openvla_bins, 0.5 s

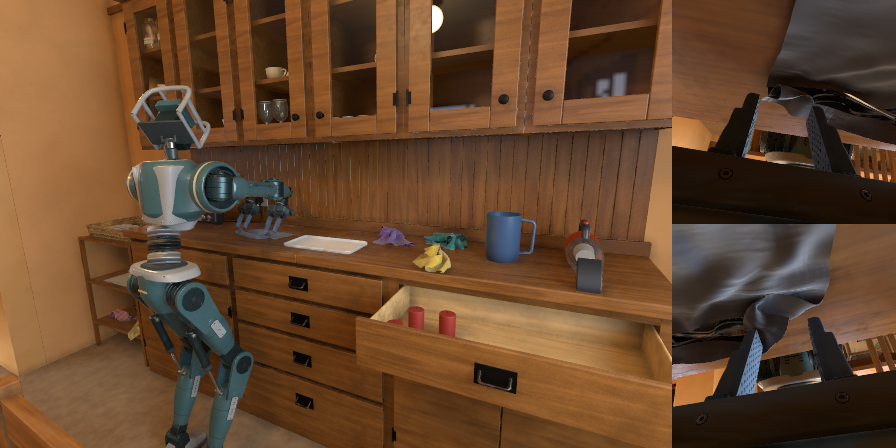R -319 25 1787, -30 90 -31, 83 9 -55, 44. L -490 7 1901, -30 90 -31, 83 8 -56, 44. Base. Camera 599, -3 -98 -20

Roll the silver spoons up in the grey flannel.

131 113 130 167 132 102 101 130 114 130 166 132 102 103 128 128 128
